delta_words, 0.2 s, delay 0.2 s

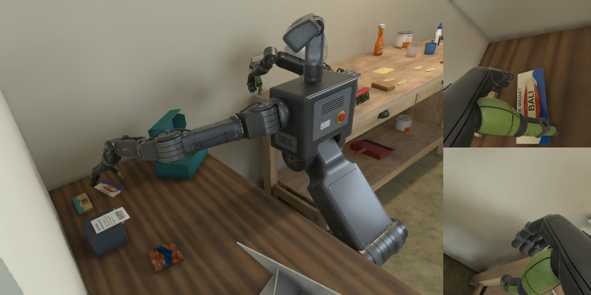R 124 567 1575, 1 100 0, -59 1 81, 43, tips 15 18 124, 21 76 125, 4 75 125, -13 76 122, -28 78 109. L -540 729 1076, 3 100 8, 96 0 -27, 93, tips 49 -8 124, 22 -117 119, 4 -115 124, -13 -111 120, -29 -106 102. Base. Camera 778, -5 49 87, 100 10 0

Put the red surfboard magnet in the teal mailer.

R right 0 tipaway 0 close 1t500500500i500500500m500500500r500500500l500500500 L right 0 close 65t507405450i504475479m500463479r495470481l489484485 B500500500
